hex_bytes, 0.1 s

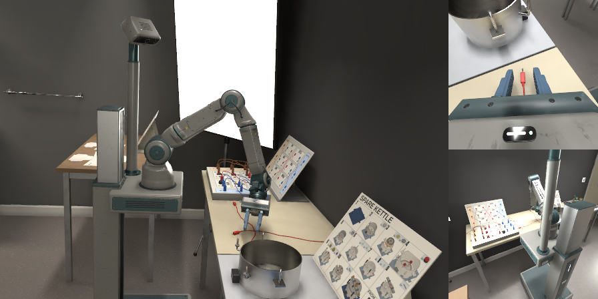R 150 615 1327, -17 61 -78, -98 -1 21, 37. Base. Camera 683, 2 23 97, 100 -7 0

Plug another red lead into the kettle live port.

7DC7ED84A7F980A805AA5800800800
